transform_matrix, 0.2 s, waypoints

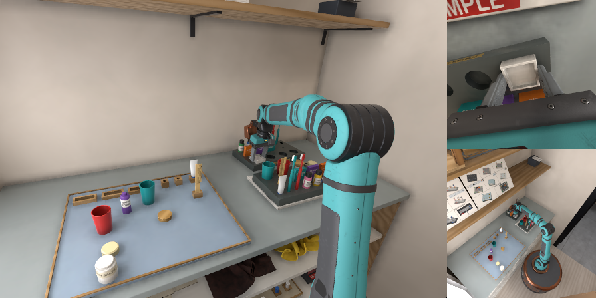R 754 -208 48, 13 1 -99, -8 100 0, 56. Camera -88 405 557, 81 -41 -42, -43 -90 5
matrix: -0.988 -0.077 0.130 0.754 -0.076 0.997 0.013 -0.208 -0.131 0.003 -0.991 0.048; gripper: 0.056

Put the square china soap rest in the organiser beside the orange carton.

matrix: -0.988 -0.077 0.131 0.753 -0.076 0.997 0.013 -0.208 -0.132 0.003 -0.991 0.047; gripper: 0.071
